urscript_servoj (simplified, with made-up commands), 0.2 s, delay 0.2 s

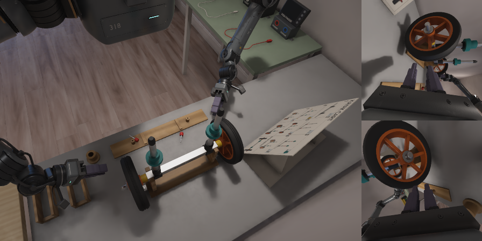R joints 75 75 -117 99 -23 41 -50, 382 -288 143, 4 83 -55, -16 -54 -83, 17. L joints 19 75 -94 112 37 16 -64, 330 232 113, 66 -70 -28, -5 -40 91, 27. Torso joints 575. Base. Camera 723 -185 885, -46 28 -84, 46 89 4
right: servoj([1.3060, 1.3093, -2.0375, 1.7347, -0.3955, 0.7120, -0.8776])
right: rq_move(210)
left: servoj([0.3347, 1.3028, -1.6492, 1.9596, 0.6468, 0.2858, -1.1181])
left: rq_move(183)
set_torso([0.575])
set_base([0.000, 0.000, 0.0000])

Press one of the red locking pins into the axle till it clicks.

right: servoj([1.4383, 1.3524, -2.1246, 2.0113, -0.5315, 0.3045, -0.9983])
left: servoj([0.3211, 1.3001, -1.6989, 2.1054, 0.6177, 0.0569, -1.5065])
set_base([0.000, 0.000, 0.0001])
